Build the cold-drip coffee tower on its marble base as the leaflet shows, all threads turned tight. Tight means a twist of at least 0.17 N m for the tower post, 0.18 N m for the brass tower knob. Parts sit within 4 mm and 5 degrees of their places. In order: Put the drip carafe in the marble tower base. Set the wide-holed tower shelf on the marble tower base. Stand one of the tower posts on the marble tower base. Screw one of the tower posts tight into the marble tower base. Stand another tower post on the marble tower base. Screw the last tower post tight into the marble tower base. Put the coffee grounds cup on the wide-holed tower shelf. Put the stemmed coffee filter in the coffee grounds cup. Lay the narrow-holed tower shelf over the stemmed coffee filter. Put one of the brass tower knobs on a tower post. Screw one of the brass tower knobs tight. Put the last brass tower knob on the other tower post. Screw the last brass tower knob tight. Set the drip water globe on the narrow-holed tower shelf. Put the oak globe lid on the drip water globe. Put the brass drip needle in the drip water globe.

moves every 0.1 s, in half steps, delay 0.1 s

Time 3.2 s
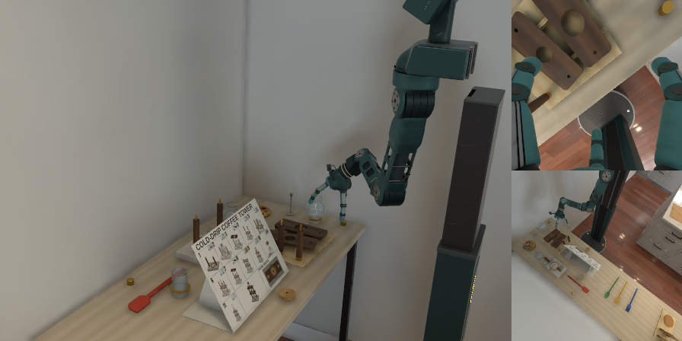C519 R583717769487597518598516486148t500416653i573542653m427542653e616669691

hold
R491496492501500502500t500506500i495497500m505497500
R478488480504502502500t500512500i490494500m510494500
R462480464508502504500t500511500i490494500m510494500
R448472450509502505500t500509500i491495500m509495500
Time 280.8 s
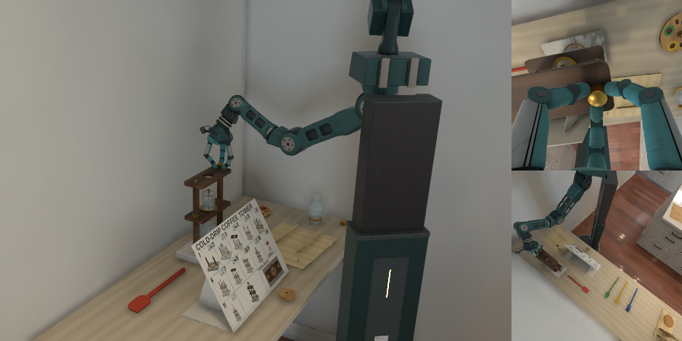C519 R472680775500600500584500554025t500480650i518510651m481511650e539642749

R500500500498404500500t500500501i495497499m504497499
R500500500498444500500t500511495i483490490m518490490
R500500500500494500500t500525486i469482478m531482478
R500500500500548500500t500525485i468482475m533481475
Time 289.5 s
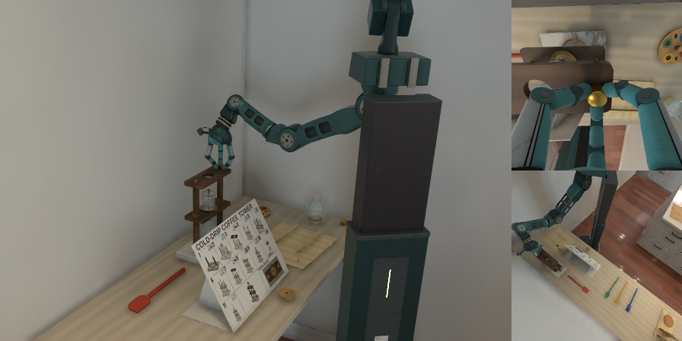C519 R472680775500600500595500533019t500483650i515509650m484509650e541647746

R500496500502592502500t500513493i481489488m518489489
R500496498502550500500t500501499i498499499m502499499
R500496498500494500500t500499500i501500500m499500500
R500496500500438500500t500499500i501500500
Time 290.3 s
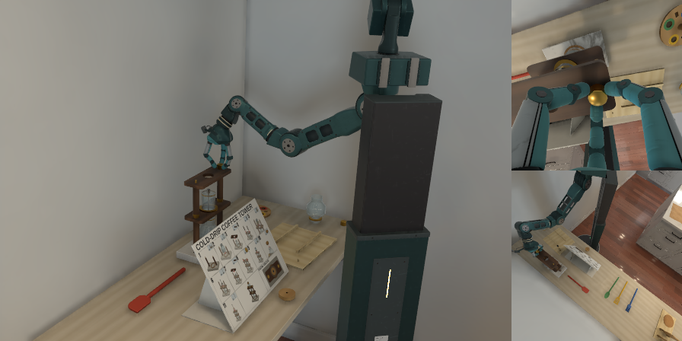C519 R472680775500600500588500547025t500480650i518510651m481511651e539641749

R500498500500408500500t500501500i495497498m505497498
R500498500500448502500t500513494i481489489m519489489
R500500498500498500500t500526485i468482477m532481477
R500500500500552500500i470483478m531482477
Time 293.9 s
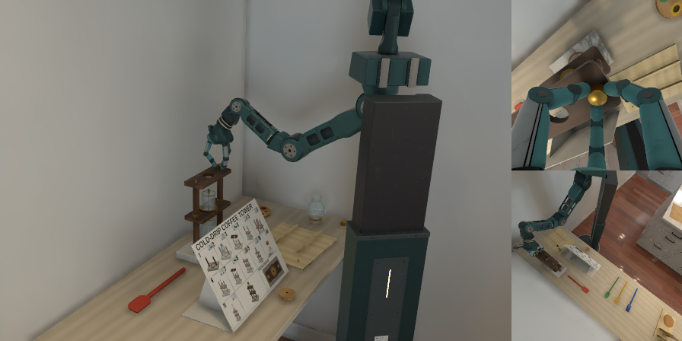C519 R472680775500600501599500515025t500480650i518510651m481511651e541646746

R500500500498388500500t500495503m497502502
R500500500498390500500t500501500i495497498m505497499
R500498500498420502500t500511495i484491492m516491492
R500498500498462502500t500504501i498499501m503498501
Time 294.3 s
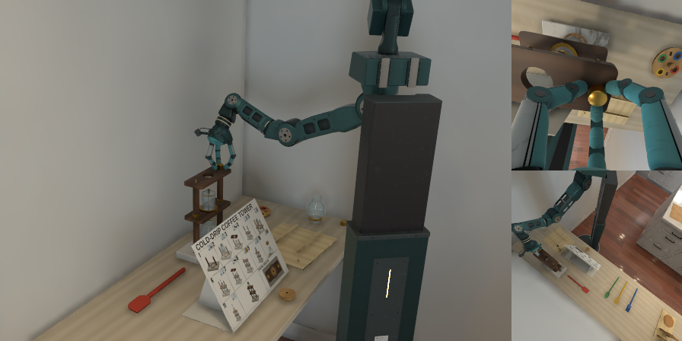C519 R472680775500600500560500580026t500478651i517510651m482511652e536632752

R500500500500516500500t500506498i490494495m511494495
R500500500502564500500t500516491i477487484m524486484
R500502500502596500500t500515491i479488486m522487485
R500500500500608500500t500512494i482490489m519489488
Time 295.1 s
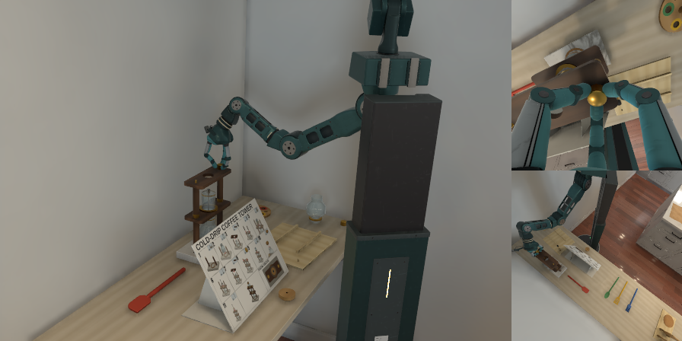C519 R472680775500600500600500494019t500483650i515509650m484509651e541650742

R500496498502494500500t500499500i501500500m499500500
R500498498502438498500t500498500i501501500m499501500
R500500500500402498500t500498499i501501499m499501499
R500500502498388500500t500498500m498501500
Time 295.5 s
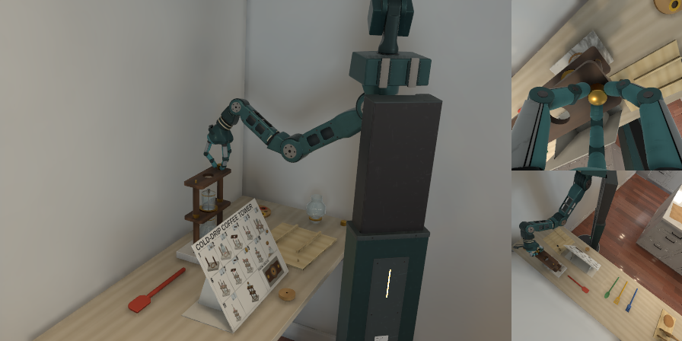C519 R472680775500600501600500509025t500480650i518511651m482510651e541647745

R500500500498388502500t500501500i498499499m501499500
R500500500498390502500t500502500
R500500500498408500500t500499502i500500502m502499501
R500498500500450500500i500500501m502499500
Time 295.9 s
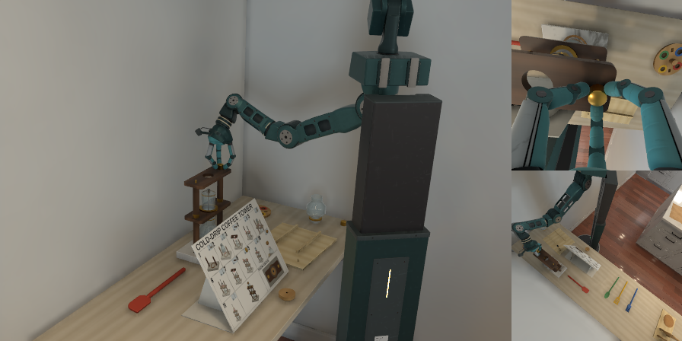C519 R472680775499600500564501577024t500480650i518510651m481511652e536633752

R500498500500500500500t500510496i486492493m516491492
R500500500500552500500t500522488i473484481m529484480
R500500500500588500500t500524486i470483477m532481475
R500498500500604500500t500516491i478487485m525486483
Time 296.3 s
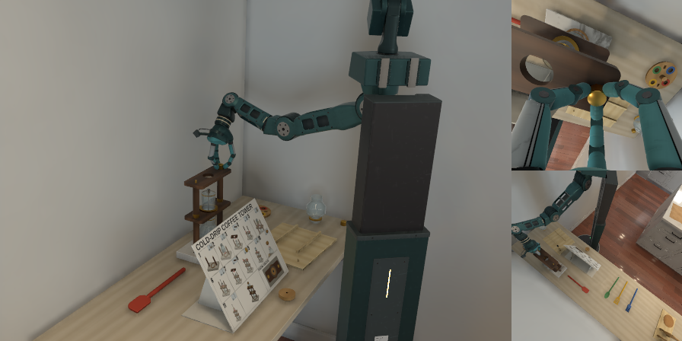C519 R472680775500600500571500570019t500483650i515509650m484510651e538639750

R500496498502610500500t500513493i481489488m522487486
R500496498502612502500t500516491i478487485m525485482
R500496498500604502500t500519489i474485482m529483479
R500496498500564502500t500521488i472484480m531482477
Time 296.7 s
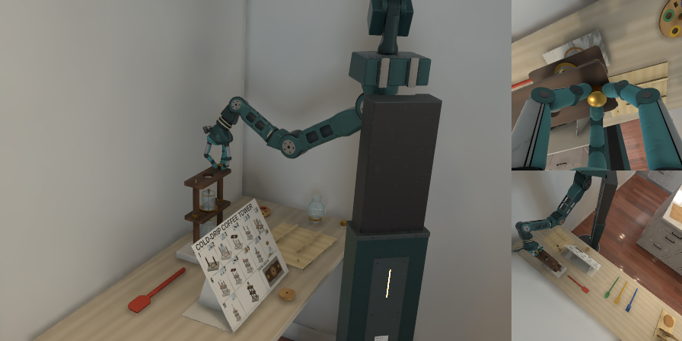C519 R472680776500600500600500500019t500483650i515509650m484509651e541650743

R498496498500524500500
Rt500520488
R498494498500500500500
Ri473485480m530483477
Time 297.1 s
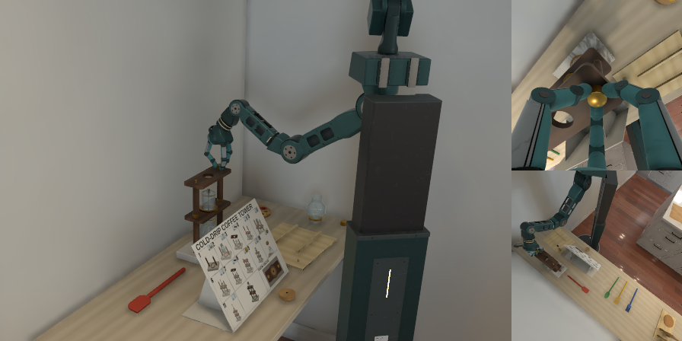C519 R472680776499600500598501480019t500483650i515509650m484509651e541651742

Rt500514493i480489488m522487486
Rt500504498i494497497m507496497
R500496496500486500500t500499500i501500500m499500500
R500496496500448500500t500499500
R500498498500410498500t500499500i501500500m499501500
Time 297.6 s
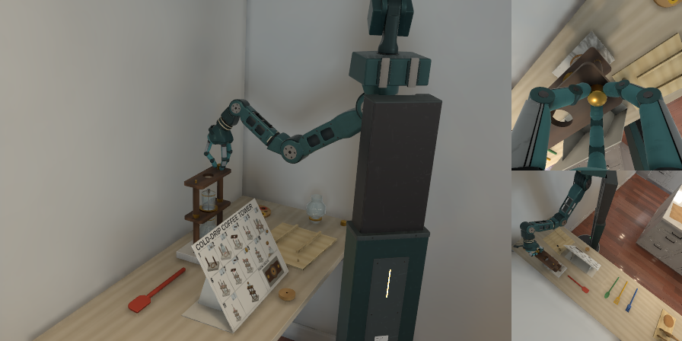C519 R472680775499600500600501495024t500481650i518510651m482510652e541650743

R500500500500390500500t500498500i500500499m498501500
R500500500498388500500t500501500i497498499m501499500
R500500502498390500500
R500498500500398500500t500498502i503502502m501500501
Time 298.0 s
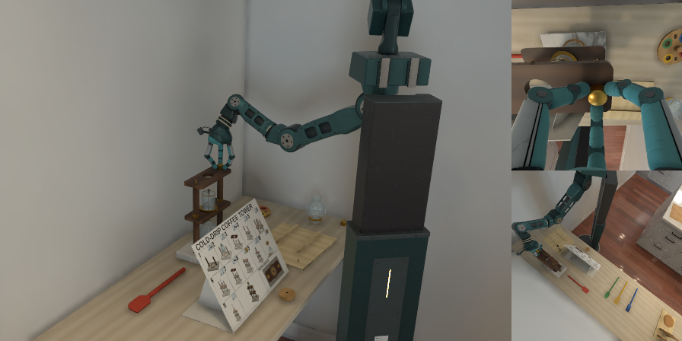C519 R472680775500600500575500567024t500481651i517510651m481511652e538638750

R500500500500436502500t500501500i497498499m505497498
R500500500500482500500t500513494i483490491m520489489
R500500502500538500500t500524486i470483479m531482477
R500498502500578500500t500522487i471483479m531482477
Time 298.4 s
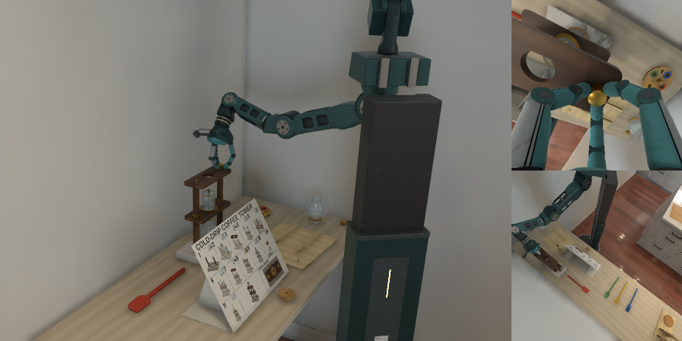C519 R472680775500600500561500579020t500483650i516509650m483510651e536634752

R500496500500602500500t500515492i478488486m524486484
R500496500500610500500t500514493m523487485
R500496500502614502500m524486484
R500496500502612502500t500513494i480489488m521488487
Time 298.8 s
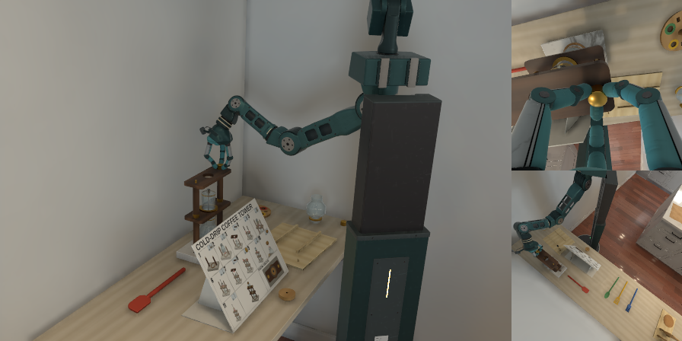C519 R472680775500600500599500515019t500483650i516509650m484509651e541648745

R500496498500576502500t500506498i491495496m509495496
R500498498500530500500t500500499i501500500m499500500
R500498498500468498500t500499499
R500498498500418498500t500498500i502501500m499500500
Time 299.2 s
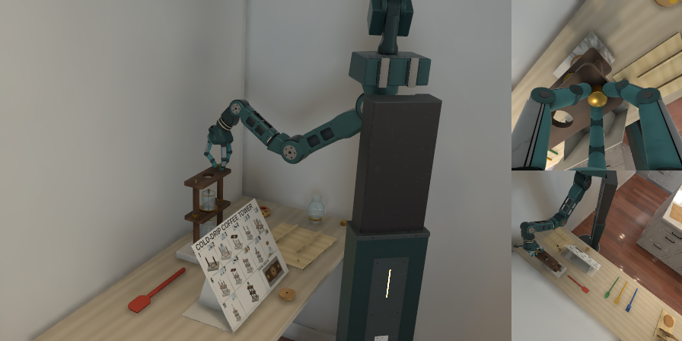C519 R472680775500600501600500491023t500482650i517510651m482511652e541650743

R502498498500390500500t500498500i501501500m499501500
R502500500498384500500t500497500i503501499m497502499
R500500502498392500500
R498500500498400500500
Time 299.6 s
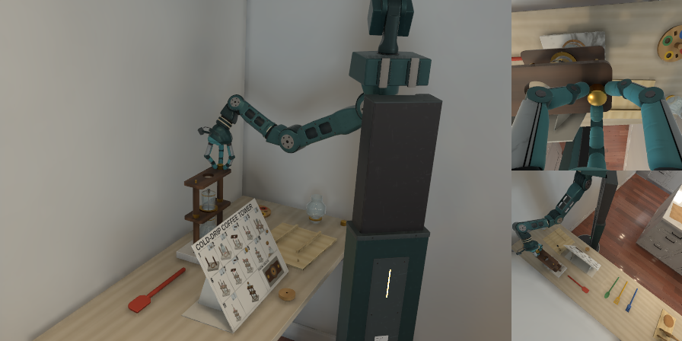C519 R472680775500600500577500563029t500479650i519511650m480512651e538639750

R500500500500418500500t500497501i502501501m498501501
R500498500500454502500t500496502i503502502m498501501
Rt500495502m498501501
R502500500i502501501
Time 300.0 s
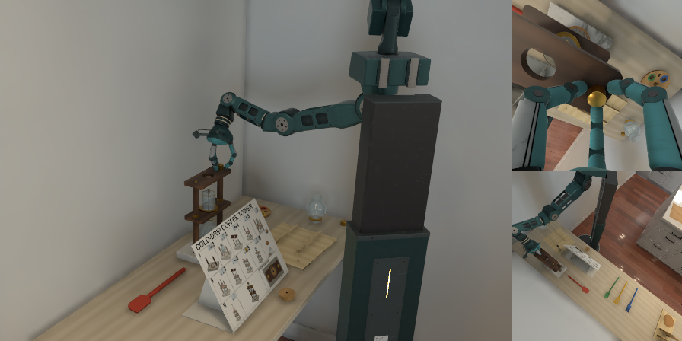C519 R472680775499600500548501588035t500475652i522513652m477513652e535629753

Rt500503501i498499501m503498501
Ri497498500
Rt500505500i496498500m504498500
Rt500505500i496497500m505497500
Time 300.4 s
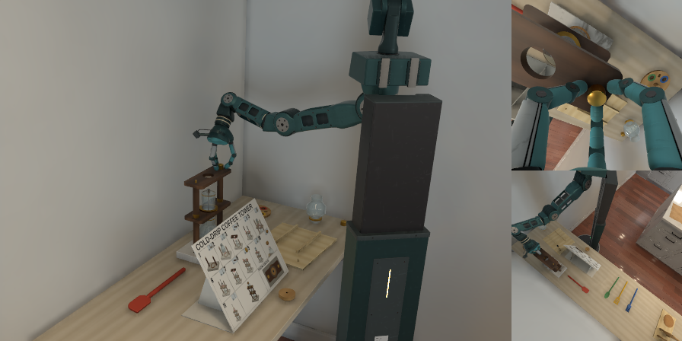C519 R472680775499600500549501587029t500478653i520512652m480512653e535629753

Rt500505500i496498500m505497500
Rt500505500i496498500m501500500
Rt500503500i496497500
Rt500504498i496498498m506497497
Rt500515493i483490490m521488489
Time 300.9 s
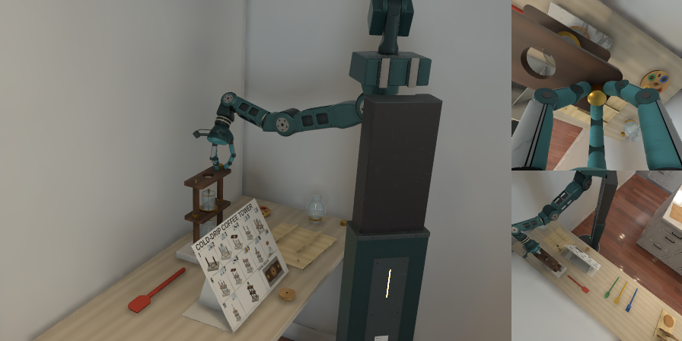C519 R472680775499600500549501587023t500482653i516510653m481511653e535629753

Rt500522488i474485482m530483481
Rt500522488
R500498500500500500500t500521488
Rm527484482
hold
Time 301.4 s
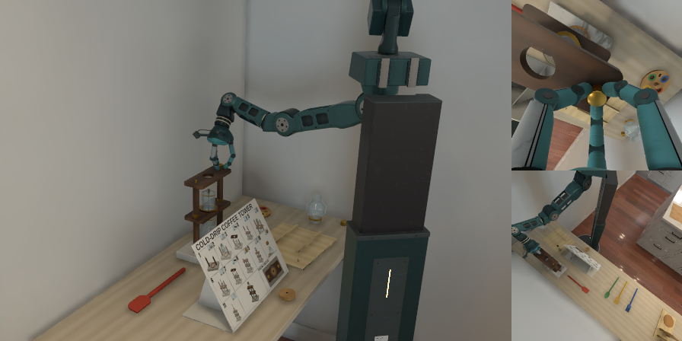C519 R472680775500600500549500587019t500483652i515509652m483510652e535629753

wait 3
R500496500
R500494500
hold
Rt500523486i472484480m530482479
Rt500526484i469483476m533481475
R500494500500502500500t500529481i466481472m536479471
R500494500500524500500
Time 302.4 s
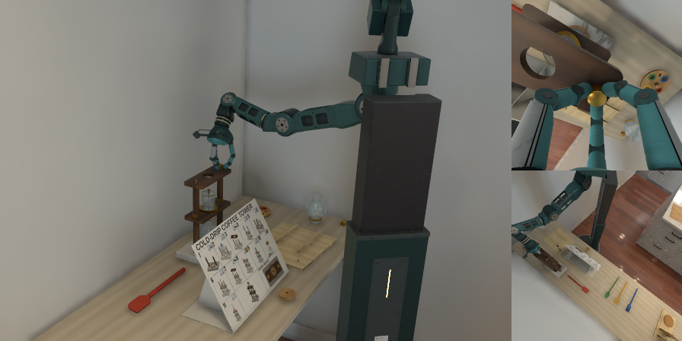C519 R472680775500600500549500587019t500484652i515509652m484509652e535629753

R500494500500550500500
R500494500500566502500t500528482
R500494502500572502500
R500494502502572502500
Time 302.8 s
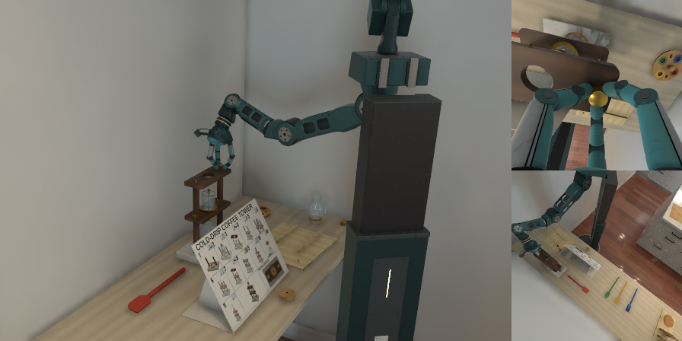C519 R472680775500600499579501561018t500485651i516509652m484509652e539640750

R502494502502570500500
R504494500500558500500
R504498498500494500500
hold
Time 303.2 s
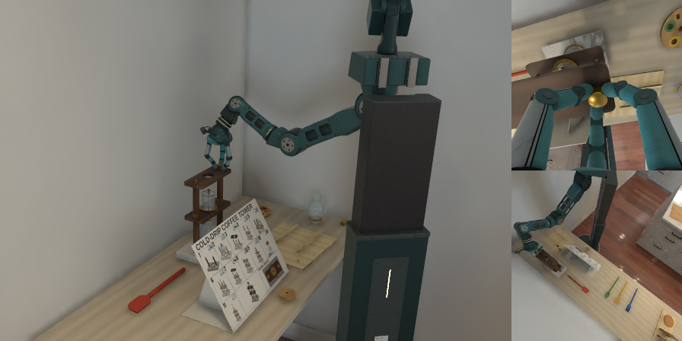C519 R472680775500600500593500536017t500485651i515508651m483510652e540645747

hold
Rt500526484i466482472m536479472
Ri466482472
Rt500522486i470484477m532482477
Rt500510495i486493492m515492492
Rt500499500i500500501m500500501
Rt500499500i501500500m499500500
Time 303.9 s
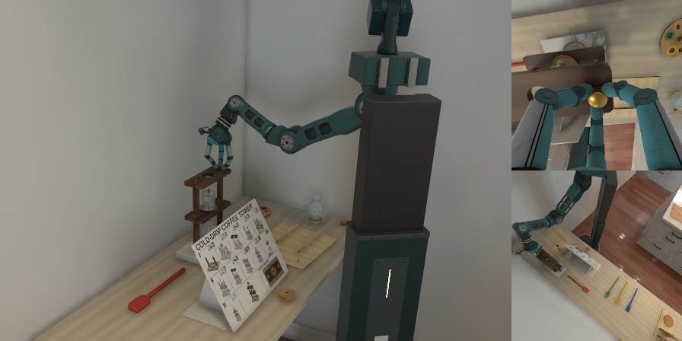C519 R472680775500600500591500542019t500485651i515509652m483510652e540644748

Rt500499500i501501500m499501500
R502500500t500499499i501501499m499501499
Rt500496499i503502499m497502499
Rt500492500i506503500m495503500
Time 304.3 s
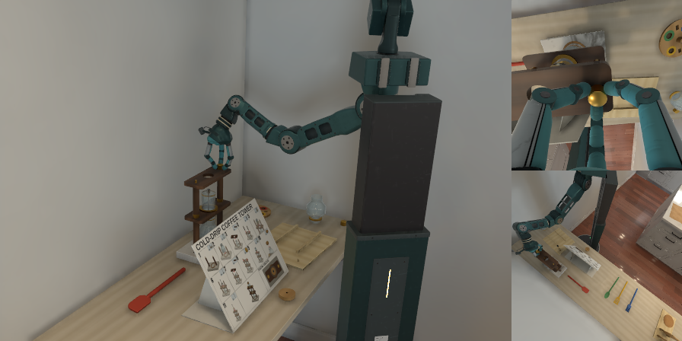C519 R472680775500600500591500542025t500481651i518510652m481511652e540644748

Rt500492501m496502500
Rt500496501m498501500
R500498500t500497501i502501500m499501500
R500482500t500497500i503502500m498501500
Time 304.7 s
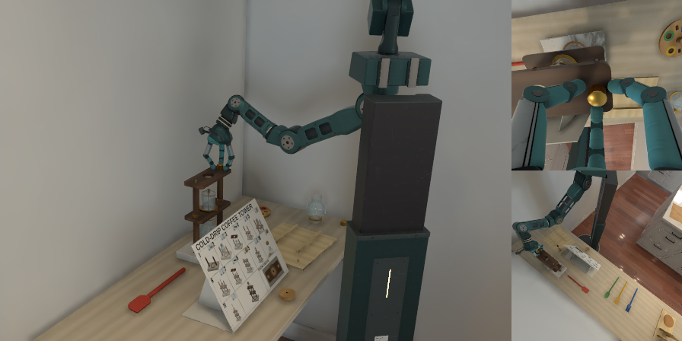C519 R472680775500600500591500542037t500474652i523513652m477513652e540644748

R502460500t500497500m498501500
R518450503502502506500m498501500
R541452508507502510500
R571466514509504518500
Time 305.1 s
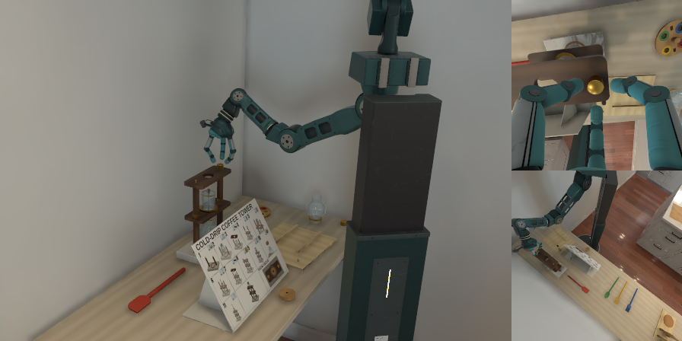C519 R476671776496600502591502542042t500471652i525515652m475515652e541645749

R597478520513506521500
R614496523515508521500
R614508523515508519500
R612522523515510517500
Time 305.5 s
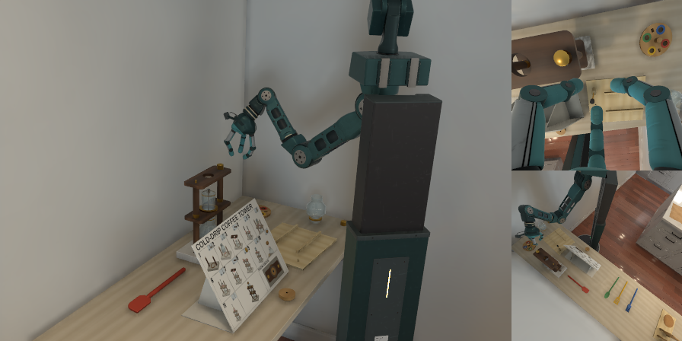C519 R496669781481597513592513538042t500471652i526515652m475515652e557661748

R608530526513512513500
R604538526511514509500
R602546528508514506500
R598554528506516502500
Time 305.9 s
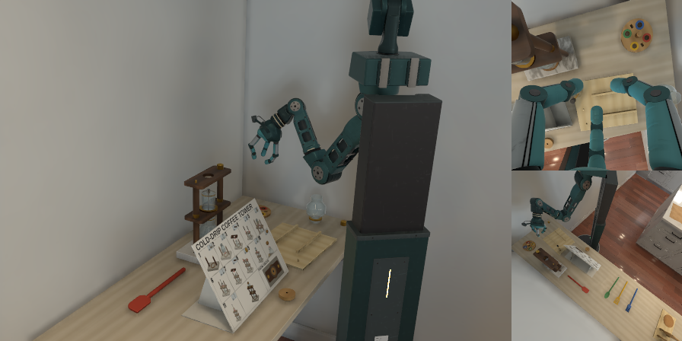C519 R518676786475594523594518531042t500471652i526515652m475515652e575673742

R596556528506516500500
R594558527504516500500
R592560527504518498500
R592562527502518498500
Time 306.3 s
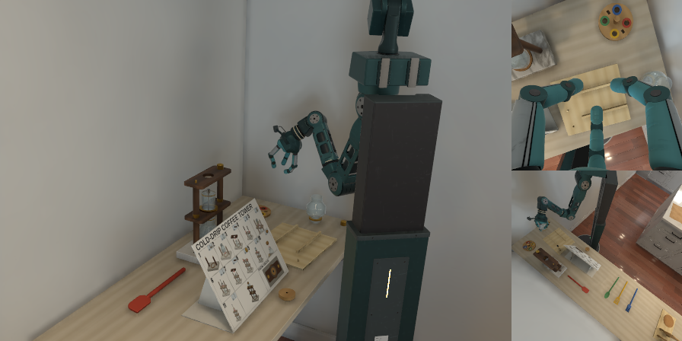C519 R537688792478593529596517520042t500471652i526515652m475515652e588680734

R592560525502518496500
R594556525502518496500
R596554524502518496500
R596552524502518496500
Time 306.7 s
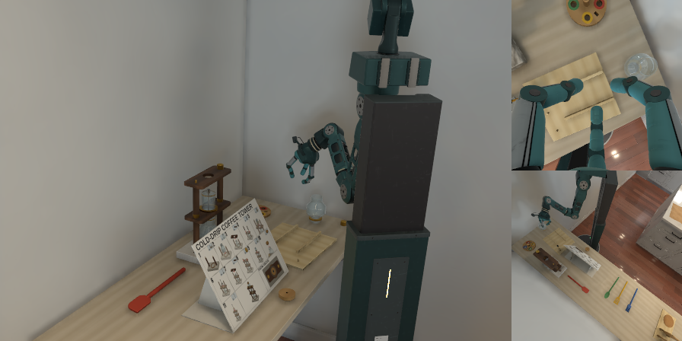C519 R557700797483593533599515508042t500471652i526515652m475515652e597683725

R596552524504518494500
R596550526502518494500
R596550528500518494500
R594552533498518494500
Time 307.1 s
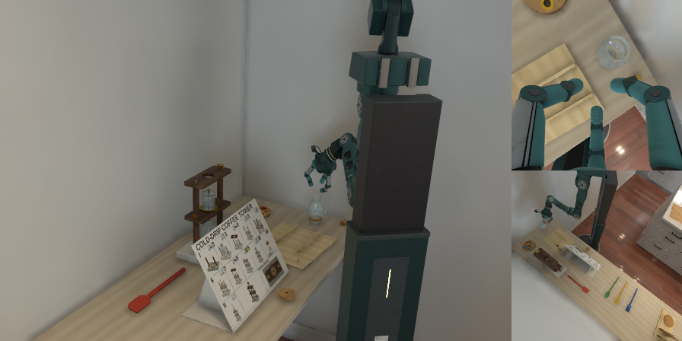C519 R577710803490593535599512495042t500471652i526515652m475515652e601684721

R590556535494516494500
R584560539490514493500
R581564543488514493500
R571572544484512495500
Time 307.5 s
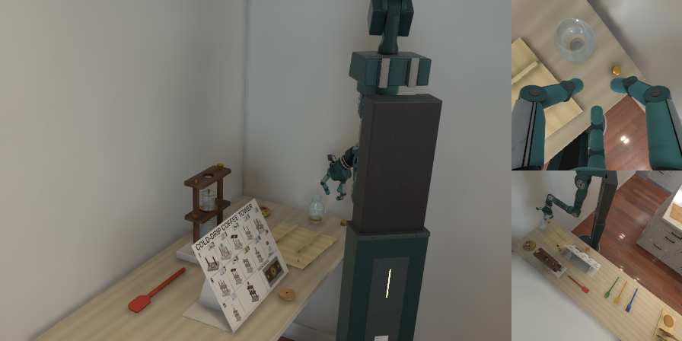C519 R595723811498596529598507484042t500471652i526515652m475515652e604683727

R563576542484510497500
R544574533486506497500
R529570522490504499500
R515556513
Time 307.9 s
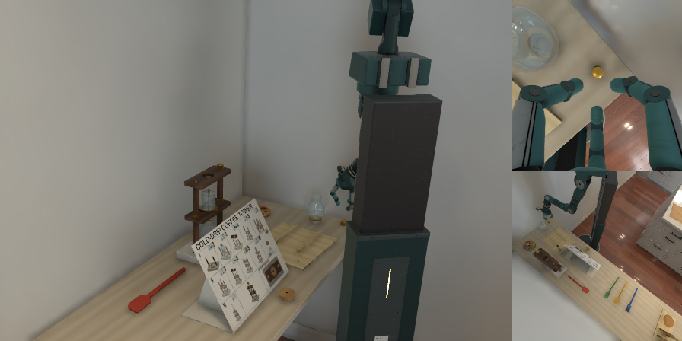C519 R605738817500598519598504479042t500471652i526515652m475515652e608679738

R506540506498500500500
R502522502
hold
R500502498
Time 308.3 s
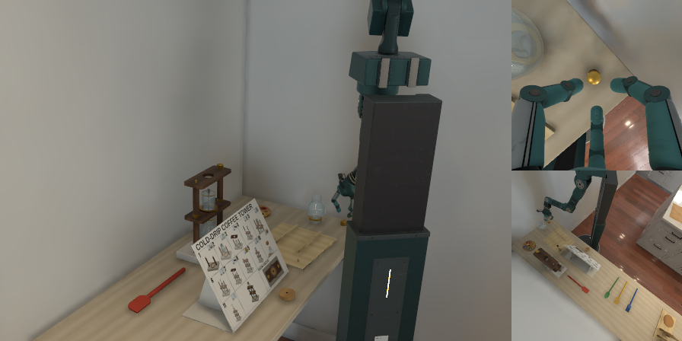C519 R606744818500598518598504479042t500471652i526515652m475515652e609678741

hold
hold
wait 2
R500502500
hold
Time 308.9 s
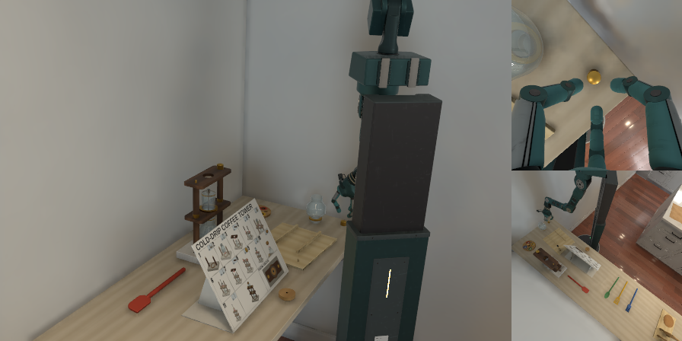C519 R606744818500598518598504479042t500471652i526515652m475515652e609678740

hold
hold
R494520508
R491542517498500498500t500502500i498499500m502499500
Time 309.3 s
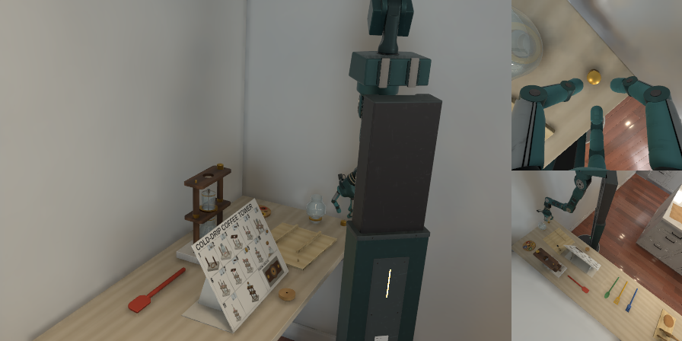C519 R606746819500598518598504479042t500471652i526515652m475515652e609678741

R493552514t500502499i497498499m503498499
R497548510t500506498i492495497m508495497
R498540504t500501500i499499500m501499500
R500530500t500503500i496498499m504498499
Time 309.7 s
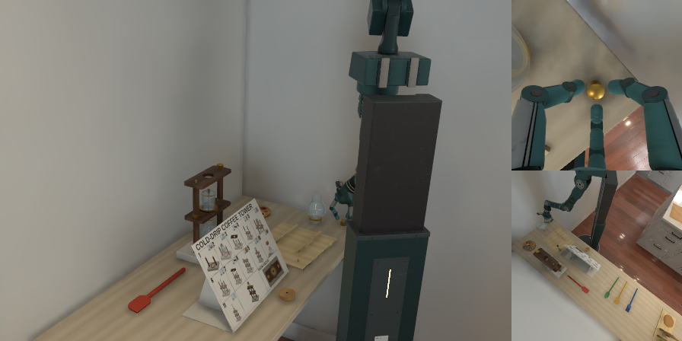C519 R605756821501599517598503479032t500475651i520512651m480512651e609675747

R500516498t500499502i502501502m497502502
Rt500502500i497499500m502499500
Rt500499501i502501501m498501501
Rt500502500i499499500m500500501
Rt500504500i497498501m502499501
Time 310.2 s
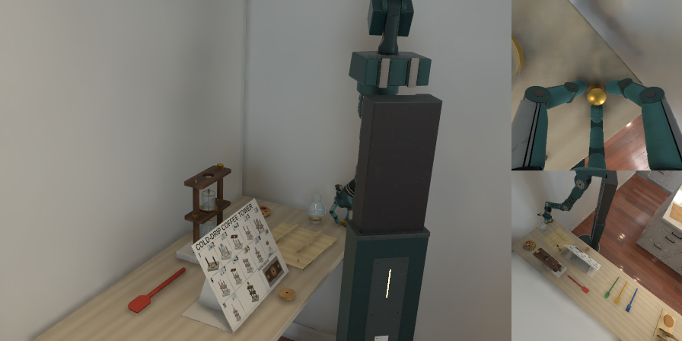C519 R605758821501598517598503479032t500475652i521512652m480512652e609675748

Rt500505500m503498501
Rt500505500i496498500m503498500
Rt500505500i495497500m504498500
Rt500501500i499499500m504498500
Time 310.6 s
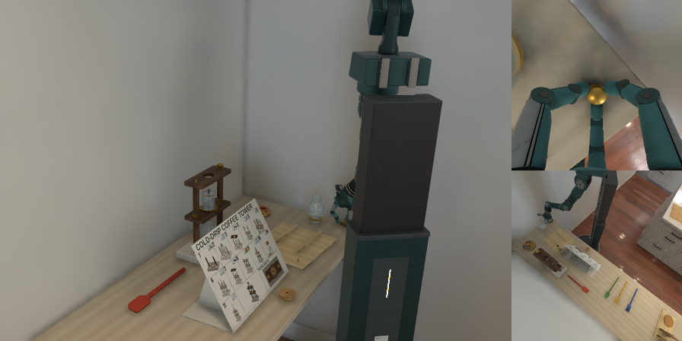C519 R605758821501599517598503479023t500480653i517510653m483510653e609675748

Rt500502499i497498498m502499499
Rt500506497i492495495m507496496
Rt500511495i487492493m511494494
Rt500510496
Rt500508497i490494496m508495496
Rt500507497
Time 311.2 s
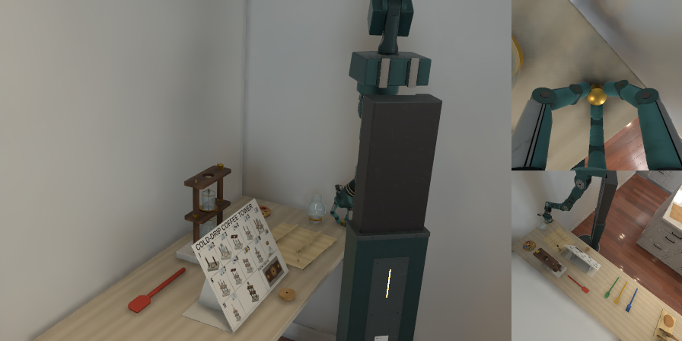C519 R605758821501599517598503479021t500481652i516509652m484509652e609675748

hold
hold
R500480500
R502458498502500500500
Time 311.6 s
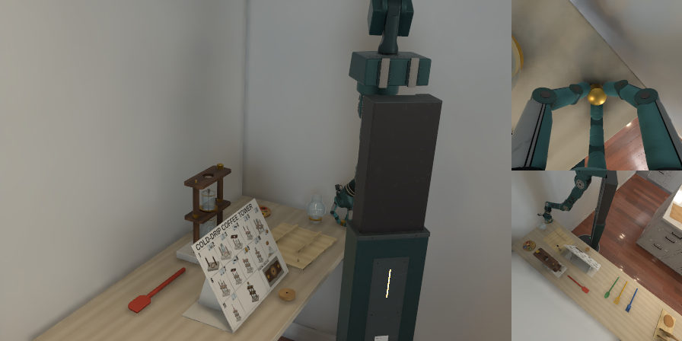C519 R605758821501599517598503479021t500481652i516509653m484509652e609675747

R505436490506504500500
R509420475512508501500
R510408465518514503500t500509496i489493494m510494495
R506402462522516503500i488493493m511493494
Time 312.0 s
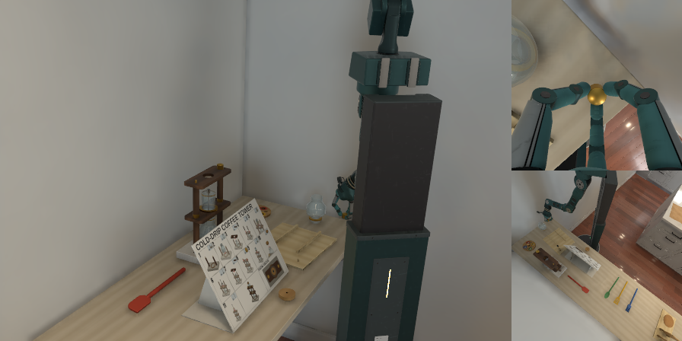C519 R606743818501597523597505475021t500481652i516509653m484509652e607681734

R496398470518518505500t500511495i486492492m512493493
R487396483514518505500
R478396499508516508500i487492493m512493494
R470398508506514508500
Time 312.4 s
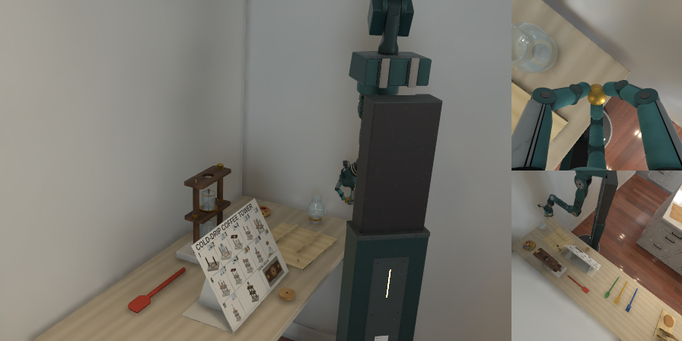C519 R605722813502594535593511464020t500482652i516509652m484509651e605684724

R467400514503514510500
R465400516503514510500
R465400518503514510500
R465400518503516510500
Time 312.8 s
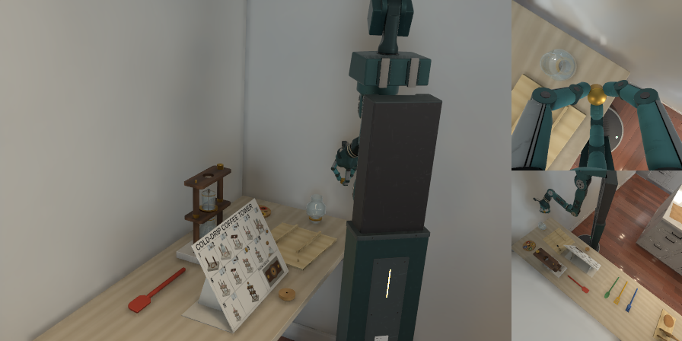C519 R598701815499593537588518456021t500482652i516509652m484509652e605682730

R467400518503518510500
R467402518503518512500
R467404518501516512500
R467408518501516512500
